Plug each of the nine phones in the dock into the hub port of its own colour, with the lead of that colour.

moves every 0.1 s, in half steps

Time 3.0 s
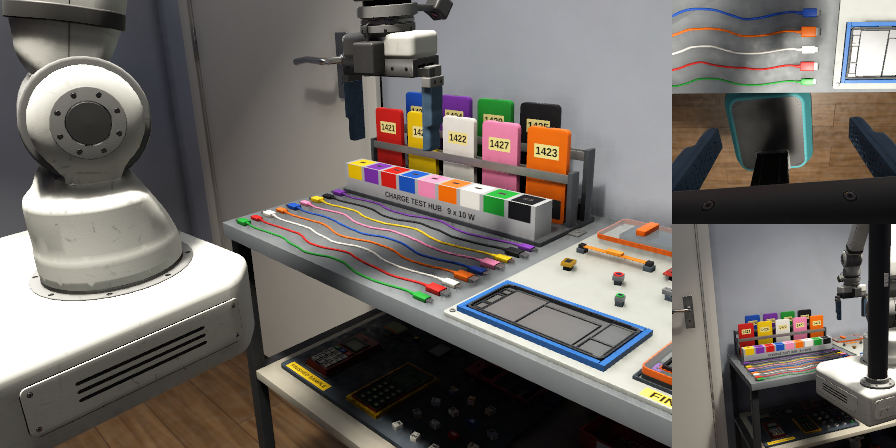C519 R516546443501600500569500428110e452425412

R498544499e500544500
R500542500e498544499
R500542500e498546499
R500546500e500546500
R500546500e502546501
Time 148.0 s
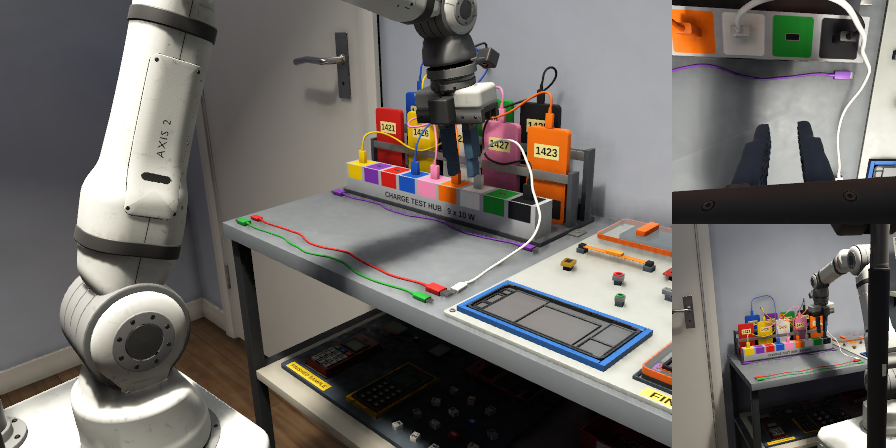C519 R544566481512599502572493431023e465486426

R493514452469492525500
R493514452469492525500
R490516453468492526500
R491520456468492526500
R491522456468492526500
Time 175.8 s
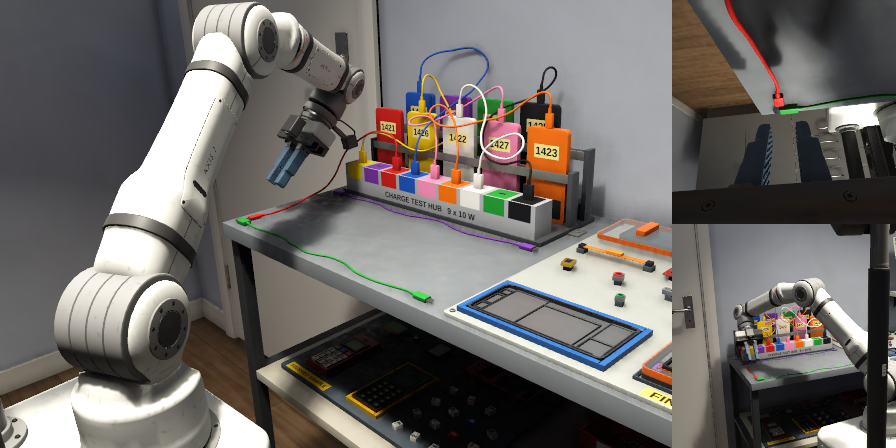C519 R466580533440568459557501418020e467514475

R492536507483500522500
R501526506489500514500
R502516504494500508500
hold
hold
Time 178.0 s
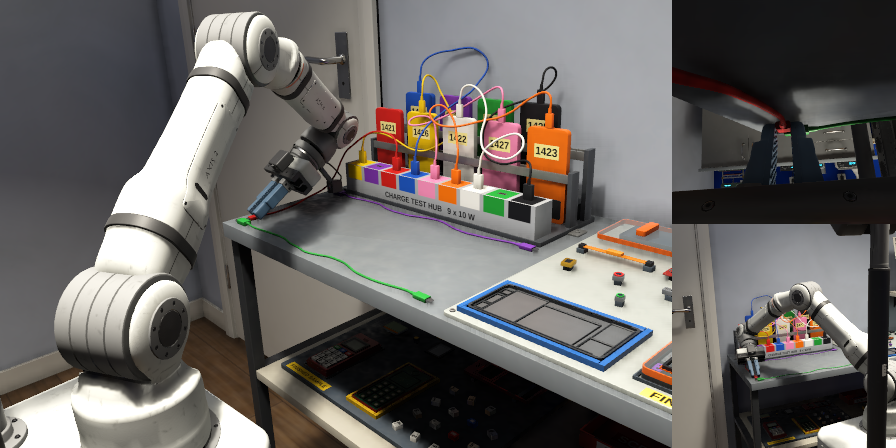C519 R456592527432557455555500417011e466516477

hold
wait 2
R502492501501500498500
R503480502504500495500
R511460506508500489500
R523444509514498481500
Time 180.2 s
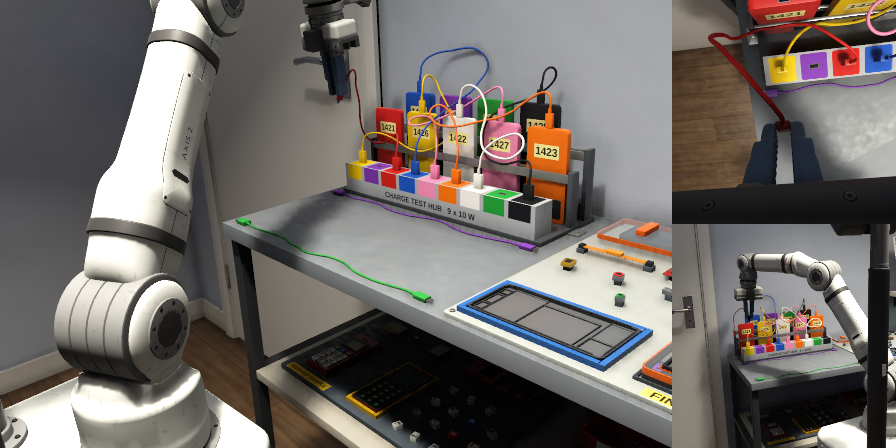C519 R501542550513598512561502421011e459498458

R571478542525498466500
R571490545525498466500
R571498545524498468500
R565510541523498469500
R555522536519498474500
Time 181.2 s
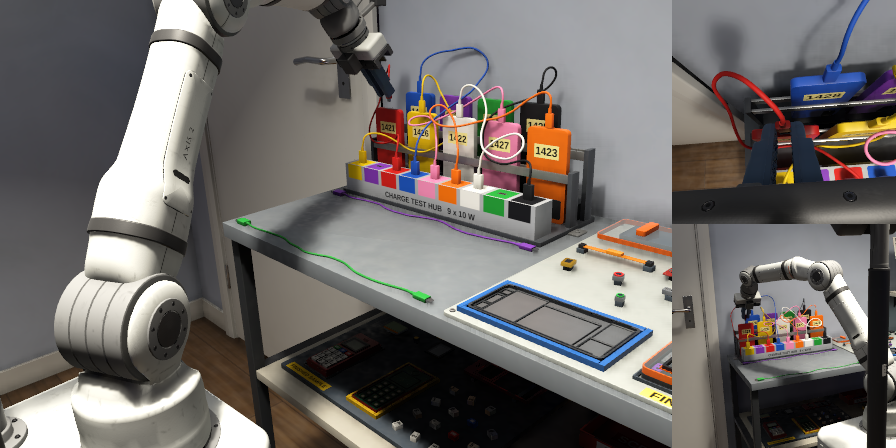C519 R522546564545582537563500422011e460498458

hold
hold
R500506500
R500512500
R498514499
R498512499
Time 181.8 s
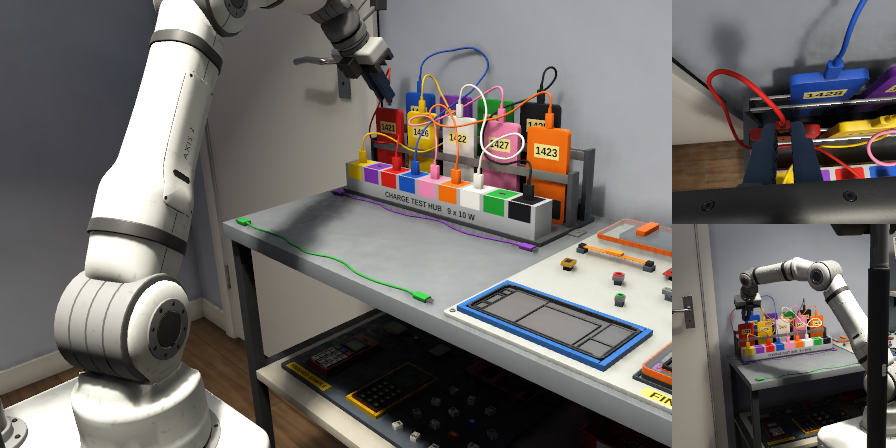C519 R523548564545582536563500422011e460498458

R498510499
R500510500
R500512500
R500516500
R500522500
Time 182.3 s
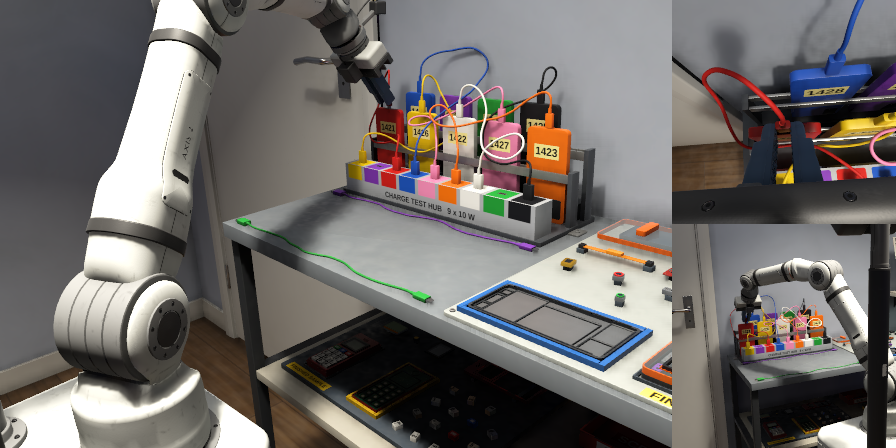C519 R522550564545581537563500422011e459498457

R502528501
R502534501
R503538502
hold
hold
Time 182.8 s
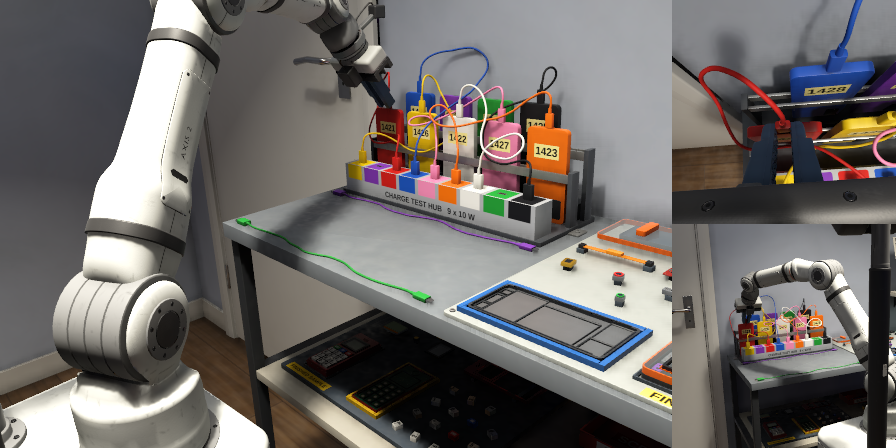C519 R522551564546580538563501422011e459497457

R502518501
R500506500
R500500500
R500498500
hold
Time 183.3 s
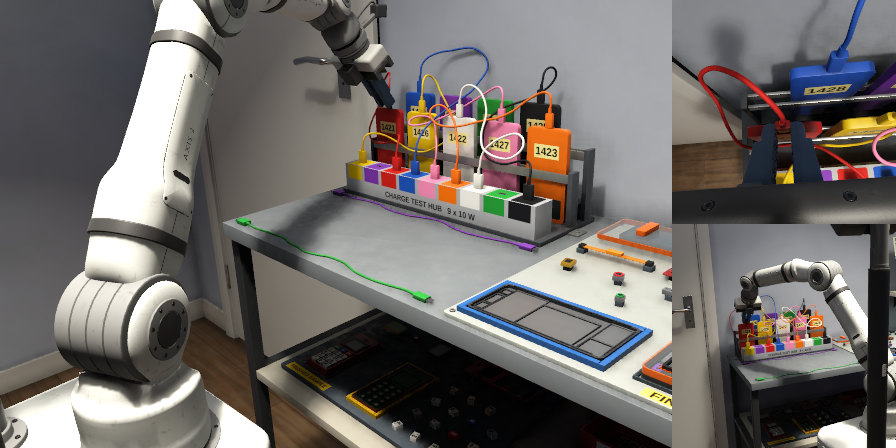C519 R522551564545582537563500422011e460498458

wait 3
R500496500
hold
hold
R500496500500500500517
hold
hold
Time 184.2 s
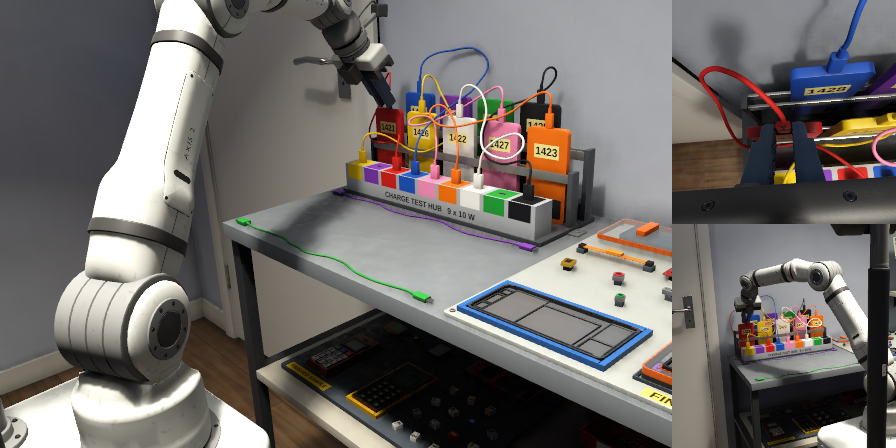C519 R523551565544582536563500422018e460498458

hold
hold
hold
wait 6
R494490495500500500496
R487478490
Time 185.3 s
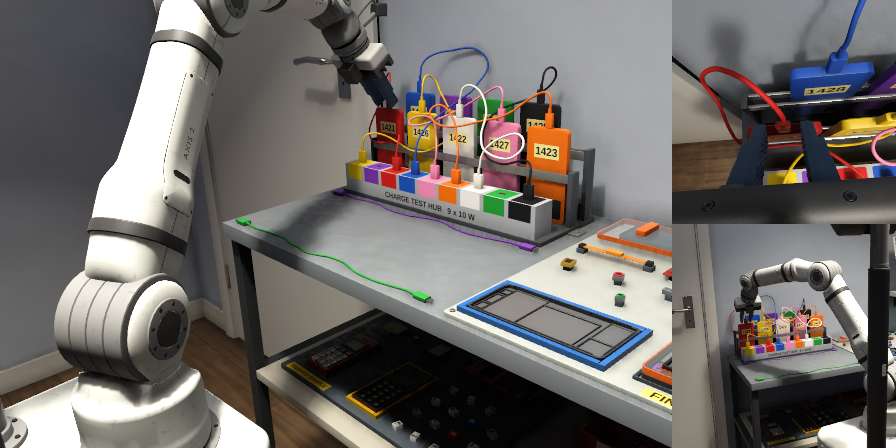C519 R522551564544582536563500422028e460498458

R476458479500502503500
R467446473501506508500
R459450467502512517500
R455462464502518524500
R454482461501522528500
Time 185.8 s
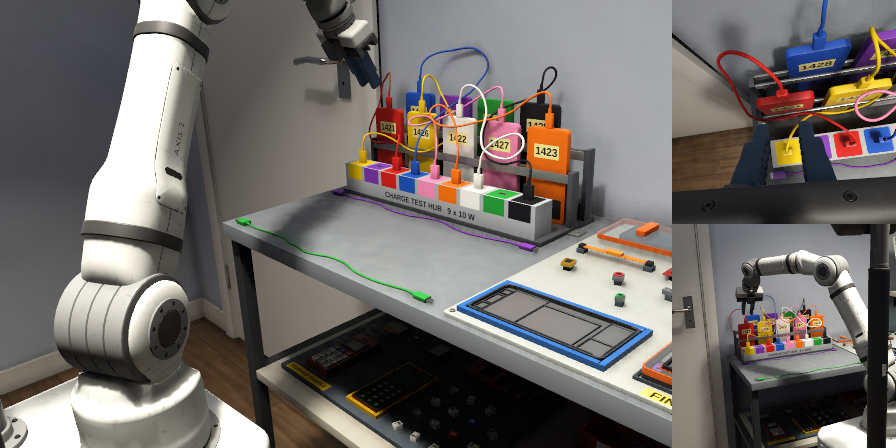C519 R514540557538586534557508418024e456493451

R453494460502522531500
R454506461502522534500
R455514464502522534500
R458524466503524532500
R459534467503524532500
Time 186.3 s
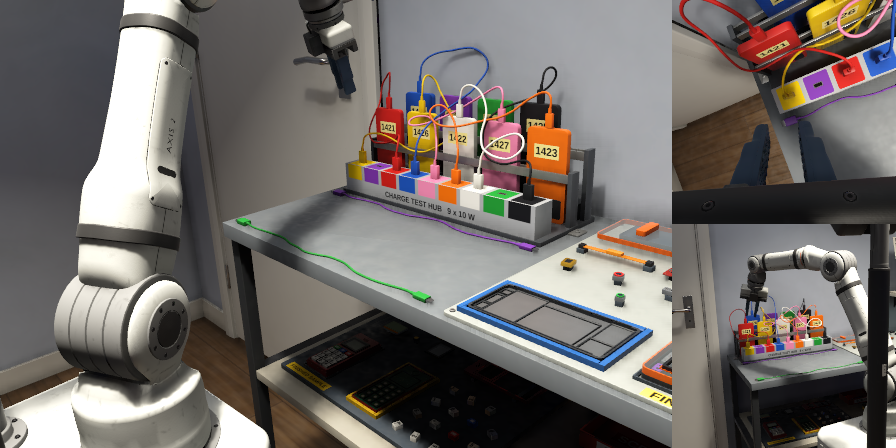C519 R502542548519593531535523409024e454490445

R461538469503522532500
R463540470503522532500
R463540470502522531500
R463538470502522534500
R461538469502522534500
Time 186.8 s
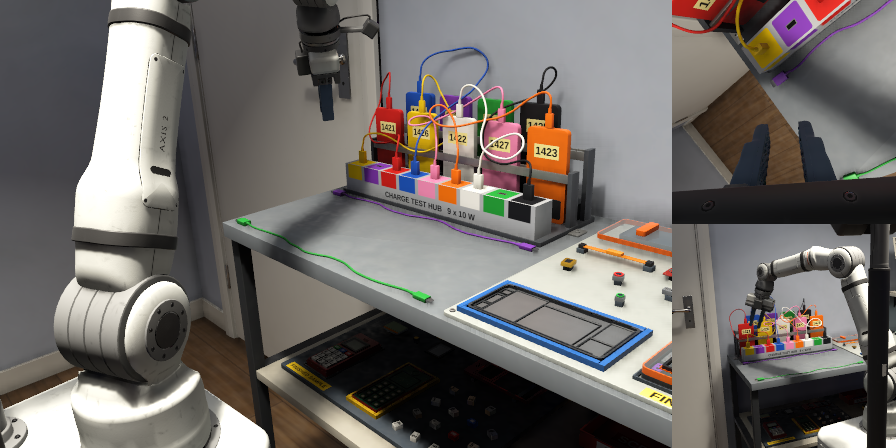C519 R492552540498595532508532406024e453487438

R462538467503522532500
R462538467503524532500
R463540470503522532500
R463538470502522531500
R461538469502522531500
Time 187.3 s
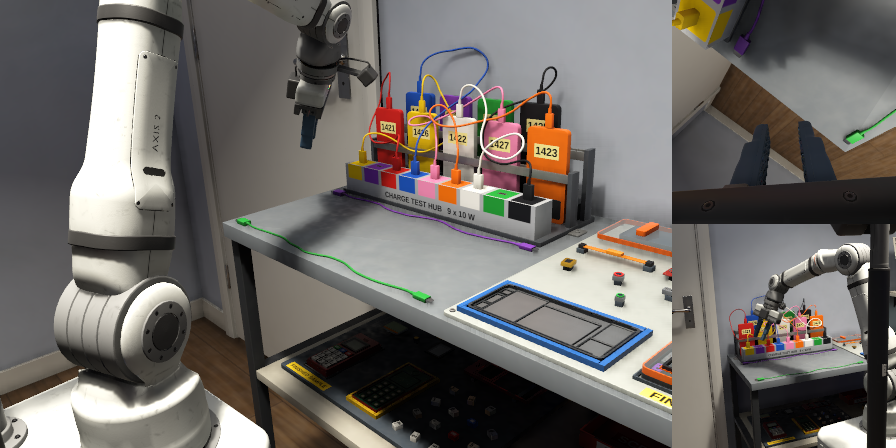C519 R483562532478590537480533408024e452485432

R458534466503524532500
R458532466503522532500
R458530466503522532500
R458532466502522534500
R457532463502522534500
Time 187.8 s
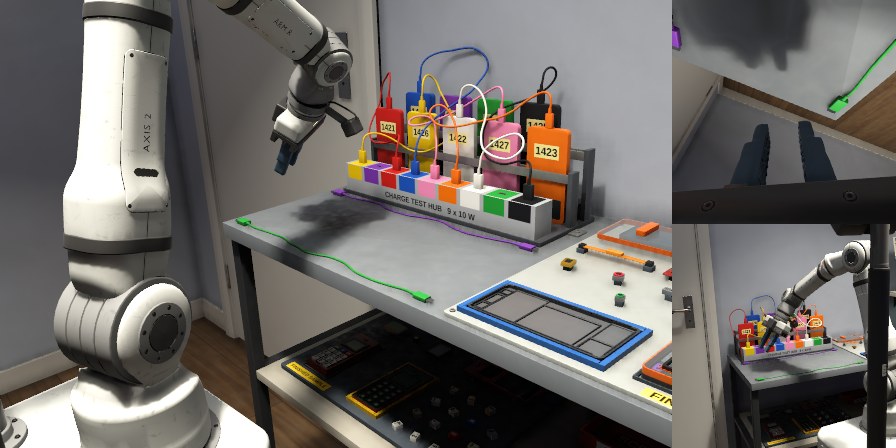C519 R472570524462581545453525415024e450483426

R457530463503522532500
R456530465502522531500
R458530466502522531500
R461532469502522531500
R467534473503522530500
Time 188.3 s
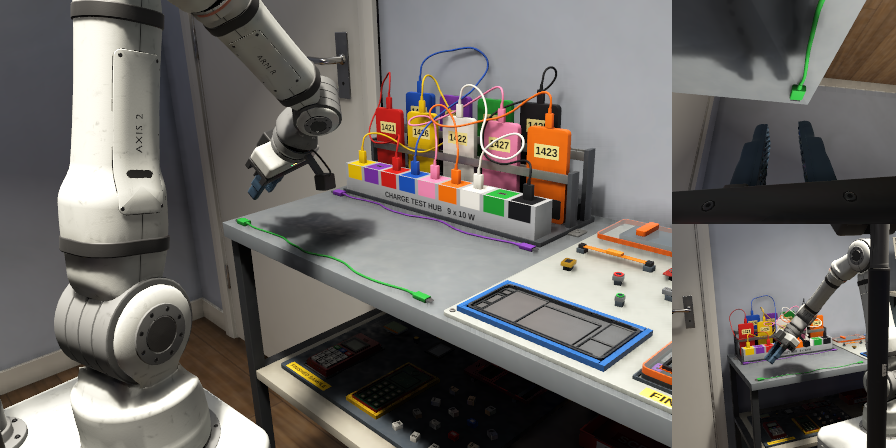C519 R461578515451567556432511427024e449482422

R482536487503518527500
R495536496502514521500
R503528502502510514500
R502514501
R502504501500502503500
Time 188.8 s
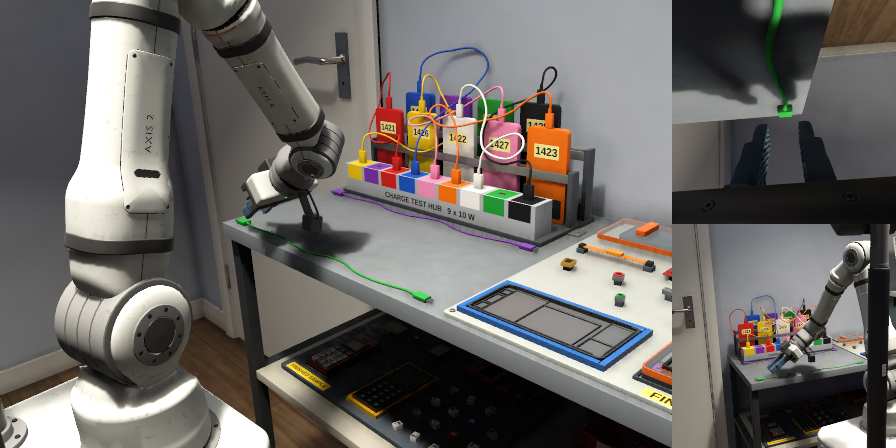C519 R459586514448557563423501436024e453484426

R500502500
hold
hold
R491502508
R483506520500502500500
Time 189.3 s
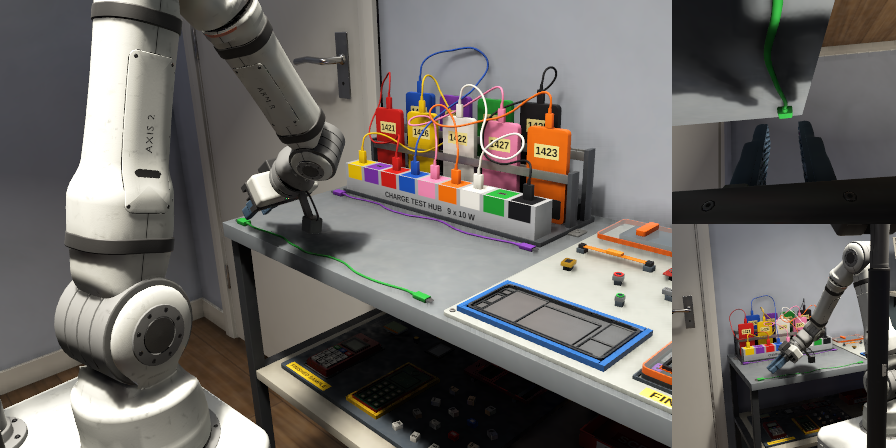C519 R459586514447557563423500436024e453484427

R473512530
R471516533500504500500
R475520527
R484522518
R494518508
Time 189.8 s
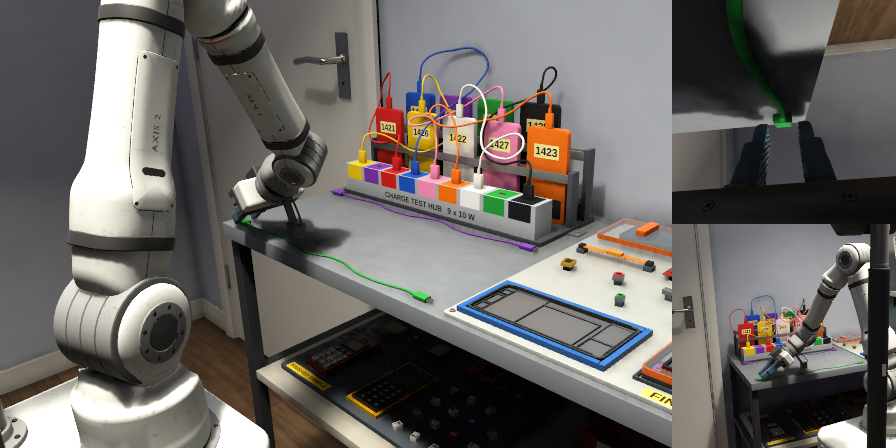C519 R453591521449557564422500438024e453485433

R496510505
hold
hold
R500502500500500500476
hold
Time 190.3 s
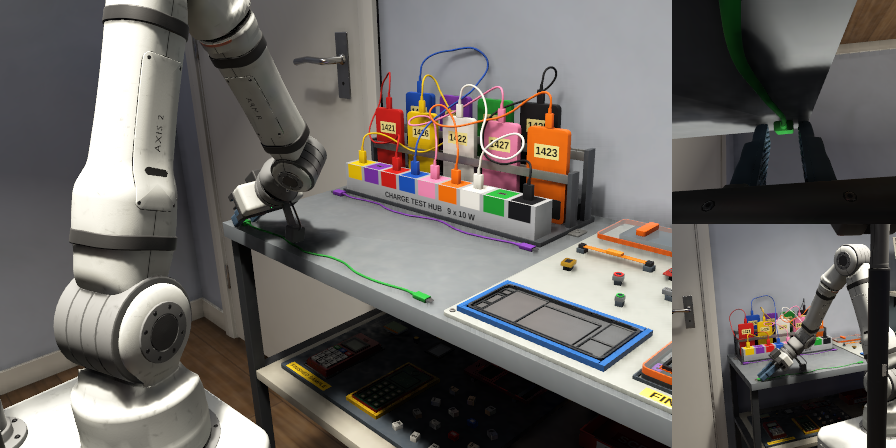C519 R453592521449557564422500438022e454486434

hold
hold
hold
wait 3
R498492499498498499500
R501482498498496496500
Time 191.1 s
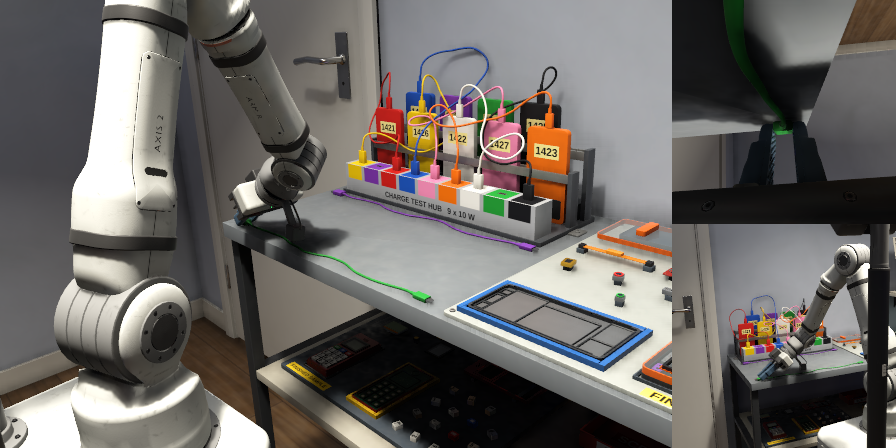C519 R453591521449558564422500437015e454486433

R511462496498492489500
R522446491499488482500
R534430485498482476500
R540424480497478470500
R546424479497478468500
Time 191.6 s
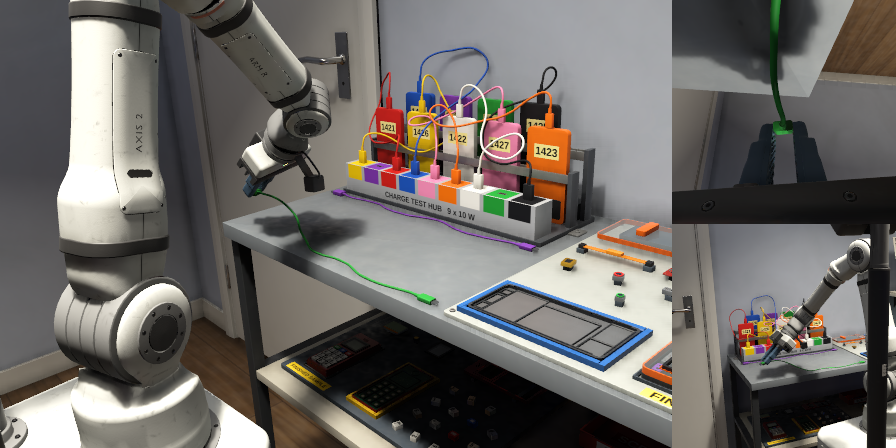C519 R460575518453568556433514427015e448482422

R547426480497478468500
R556436479497476468500
R565448476497476468500
R573462475497476468500
R579472474495478466500
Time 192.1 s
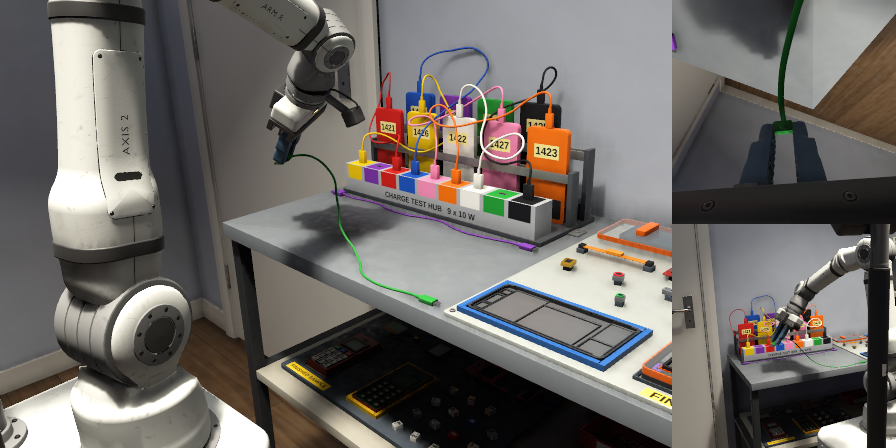C519 R476562512464582545456528415015e445481416

R582478474495478466500
R583478472497478468500
R583478475497476468500
R583478475495476469500
R585478473497476468500
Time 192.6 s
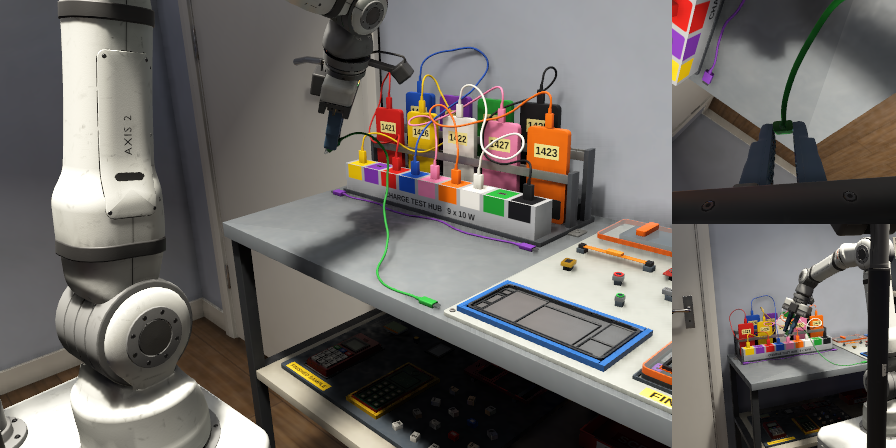C519 R497556505481591536483533407015e447481417

R583478472497478468500
R583478472495478466500
R583478475495478466500
R583482475497476468500
R583486475497476468500
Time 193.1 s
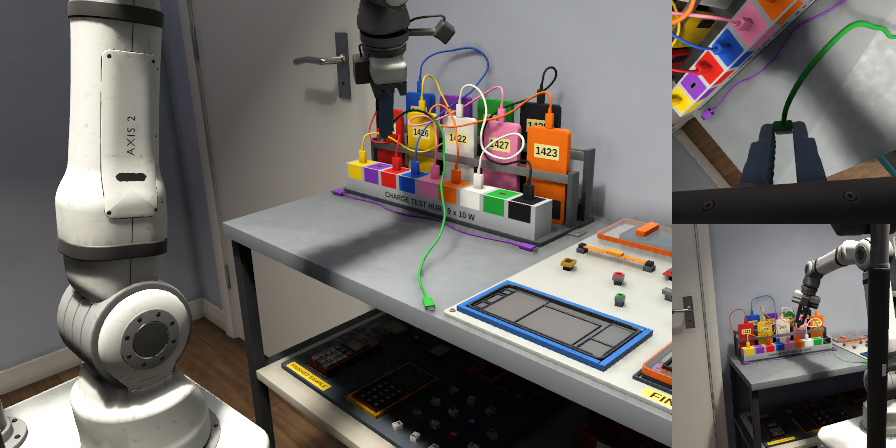C519 R519551498501595532512531406015e450482417

R585498476497478468500
R586510479498478466500
R584520480498476466500
R585524483497476468500
R585526483497478468500
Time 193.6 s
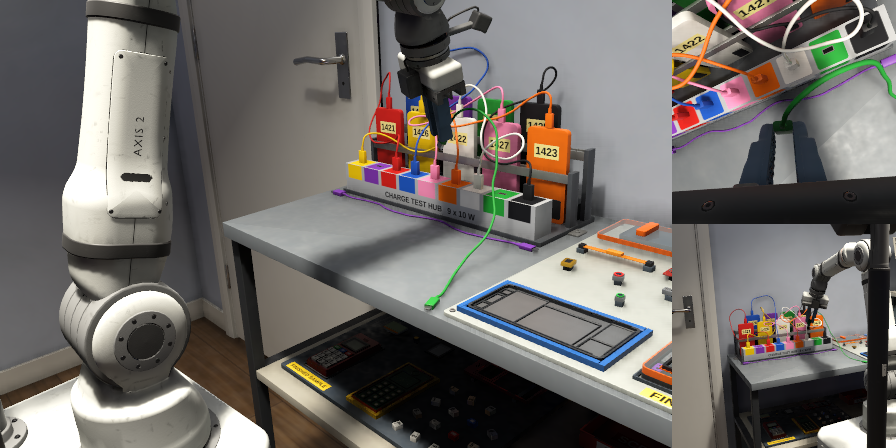C519 R538554493519593531536523410015e455483419

R584526485497478468500
R579530484497478468500
R575534486497478468500
R559542494498480469500
R539548501497482473500
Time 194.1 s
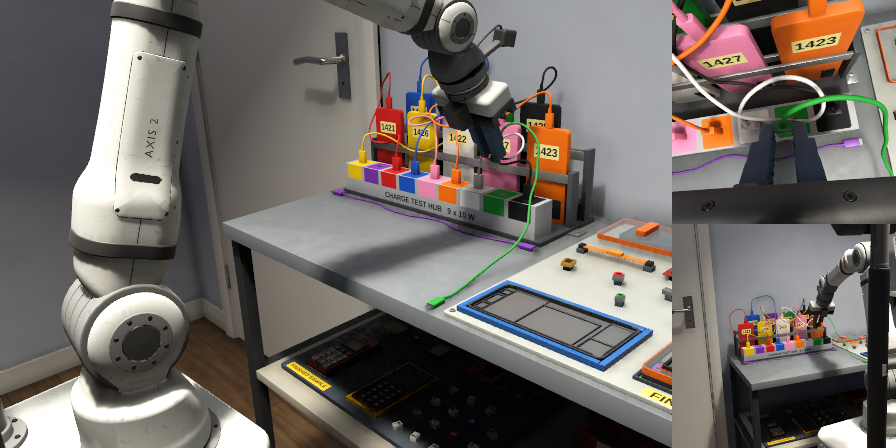C519 R559563490540585535559506419015e461484421

R521546506497486480500
R511538506500492487500
R505524504
hold
R500502500500500500500
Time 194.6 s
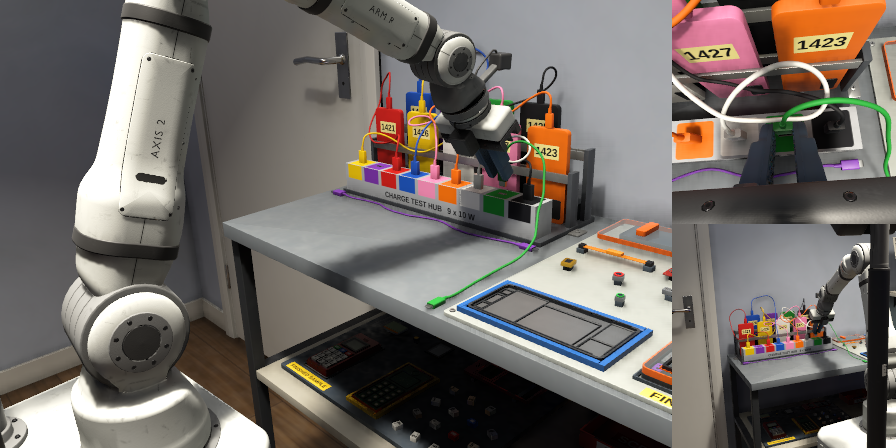C519 R561570491545582536563500422015e464485423

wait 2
R500508500
R500514500
R500514500
R498510499
R498508499
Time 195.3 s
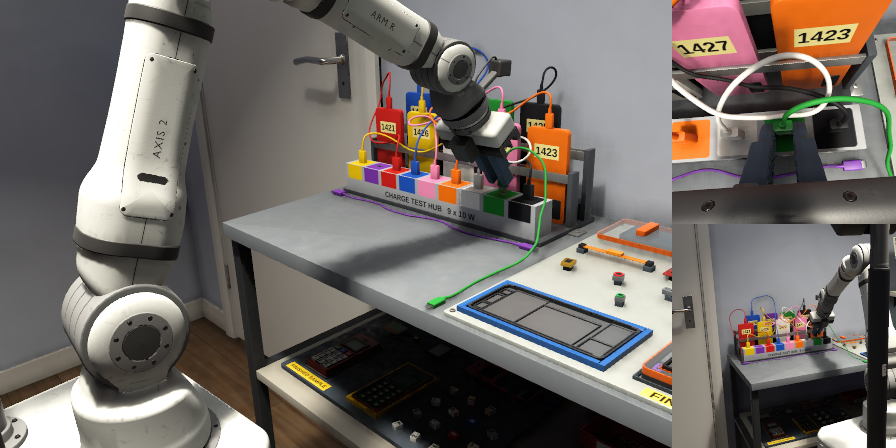C519 R561573491545582536563500422015e465486423

R500510500
R500512500
R500514500
R500520500
R502526501
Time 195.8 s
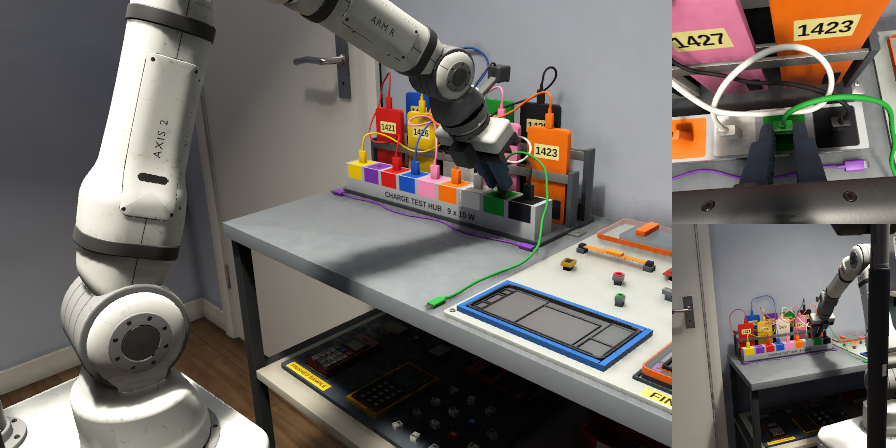C519 R561574491545581537563500422015e465486424

R502530501
R502530501
hold
hold
R502518501
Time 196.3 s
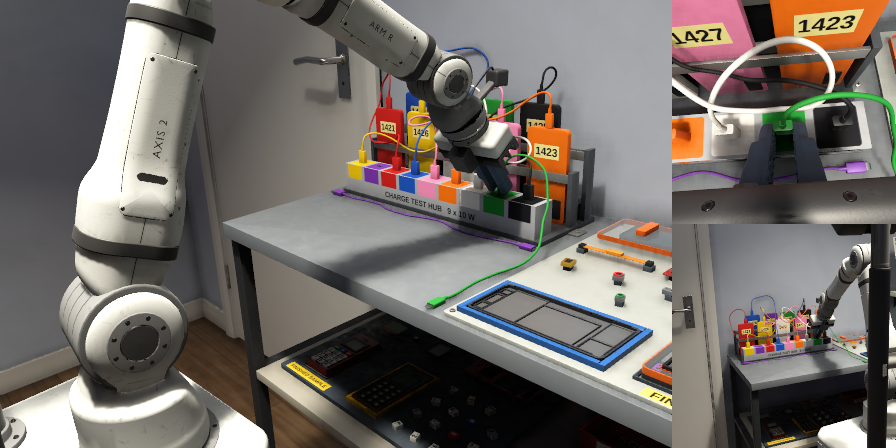C519 R561575491547580538563500422015e465486424

R500506500
R500502500
R500498500
hold
hold
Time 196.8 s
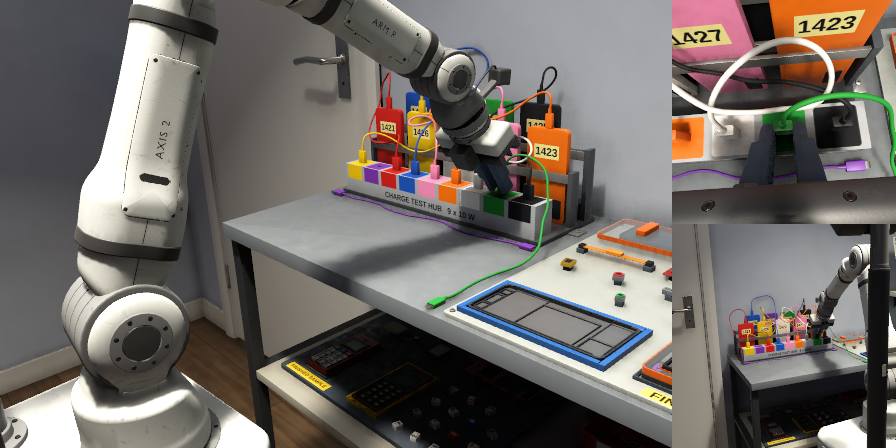C519 R561575491545582536563500422015e466486424

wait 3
R500496500
hold
hold
R500496500500500500513
hold
hold
R498500499
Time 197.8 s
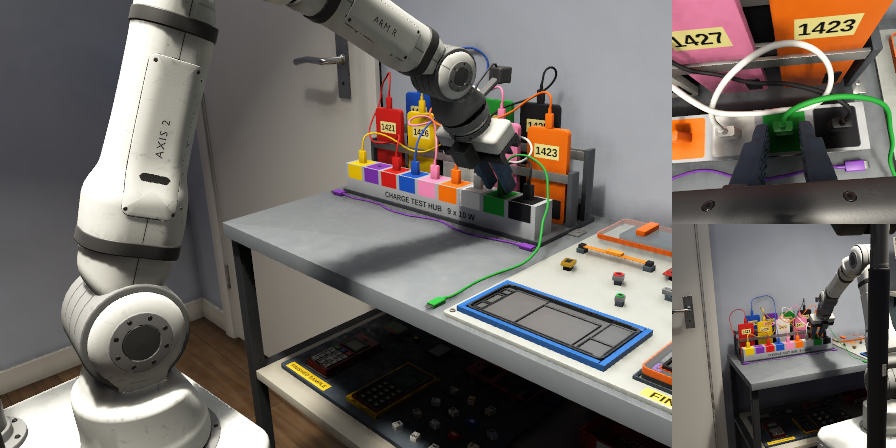C519 R561575491544582536563500422028e466486424

hold
hold
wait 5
R500502500
hold
hold
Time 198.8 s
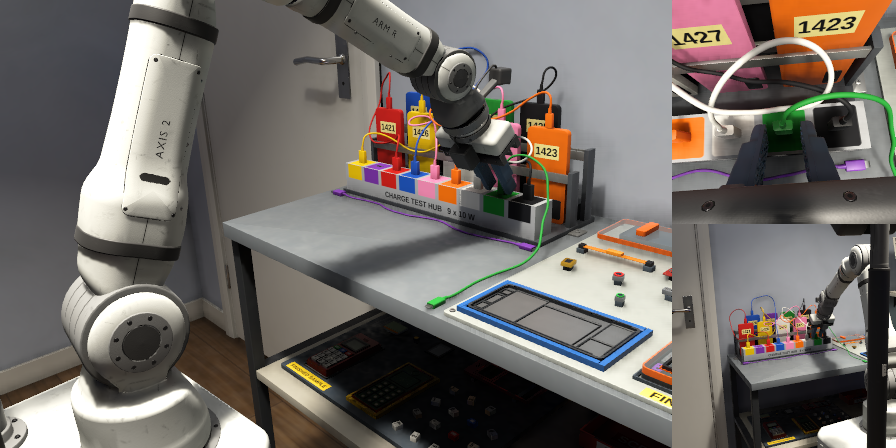C519 R561575491544582536563500422028e466486424

hold
R494488495500500500492
R488476489
R477456481496500505500
R469448472490500513500
